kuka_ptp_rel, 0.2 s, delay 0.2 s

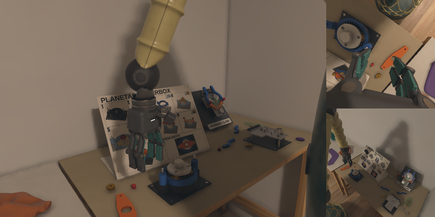R joints 148 -5 19 125 -17 -23 37, 571 -57 136, 1 0 -100, 6 100 0, 63. Torso joints 569. Base. Camera 198 386 431, 56 -79 -26, -82 -57 -3

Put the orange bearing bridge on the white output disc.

PTP_REL {A1 -2.35, A2 -2.58, A3 0.04, A4 -2.04, A5 4.03, A6 1.11, A7 5.81}
